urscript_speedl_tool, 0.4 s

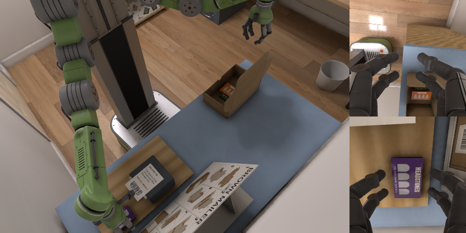R -267 901 153, 0 100 0, 64 0 -77, 71, tips 19 -44 146, 18 44 146, -18 43 147, -18 -44 146. L 281 804 879, -6 100 -6, 71 0 -71, 30, tips 19 23 147, 18 -23 147, -18 -23 147, -18 23 147. Base. Camera 939, -8 85 52, 100 9 0

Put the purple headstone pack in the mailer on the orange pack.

speedl(in_tool([-0.001, -0.001, 0.024, 0.00, 0.00, 0.00]), a=5) # right
rq_move(111) # right
set_thumb([0.000, 0.000, 0.000]) # right
set_index([0.000, 0.000, 0.000]) # right
set_middle([0.000, 0.000, 0.000]) # right
set_ring([0.000, 0.000, 0.000]) # right
speedl(in_tool([0.000, 0.000, 0.000, 0.00, 0.00, 0.00]), a=5) # left
rq_move(195) # left
set_thumb([0.000, 0.000, 0.000]) # left
set_index([0.000, 0.000, 0.000]) # left
set_middle([0.000, 0.000, 0.000]) # left
set_ring([0.000, 0.000, 0.000]) # left
set_base([0.000, 0.000, 0.000])
